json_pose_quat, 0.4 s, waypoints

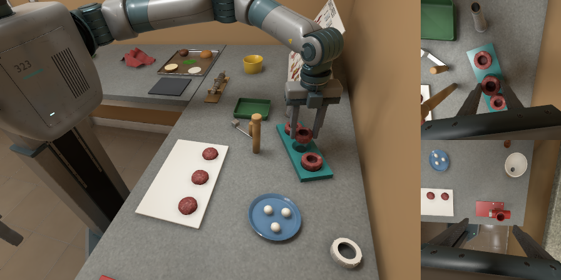R 463 -408 1182, 0 0 -100, 0 -100 0, 128. L 752 223 931, 0 0 -100, 95 30 0, 52. Base. Camera 760 -346 1420, -37 64 -67, 91 40 -12
{"right": {"position": [0.463, -0.408, 1.182], "rotation": [0.001, -1.000, 0.000, 0.001], "gripper": 0.128}, "left": {"position": [0.752, 0.223, 0.931], "rotation": [0.001, 0.592, 0.806, -0.001], "gripper": 0.052}, "base": [0.000, 0.000, 0.000]}

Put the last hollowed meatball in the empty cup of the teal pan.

{"right": {"rotation": [0.000, -1.000, 0.000, 0.001]}, "left": {"position": [0.753, 0.223, 0.925], "rotation": [0.001, 0.592, 0.806, 0.000], "gripper": 0.049}}
